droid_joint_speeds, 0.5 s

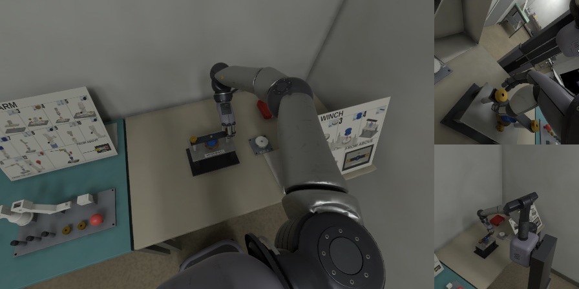R joints 94 32 51 51 133 100 22, 492 -244 170, -2 1 -100, -98 22 2, 38, tips 13 14 104, 20 64 105, 6 65 106, -8 34 55. Torso joints 844. Base. Head -24 57. Camera 116 -30 743, 49 -22 -84, -41 -91 0

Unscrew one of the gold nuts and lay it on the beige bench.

[0.22, 0.68, -0.05, 0.75, 0.35, -1.10, 1.62, 0.52, 0.000, 0.000, 0.000, 0.000, 0.000, 0.000, 0.000, 0.000, 0.000, 0.000, 0.000, 0.000, 0.000, 0.000, 0.000, 0.000, 0.00, 0.00]
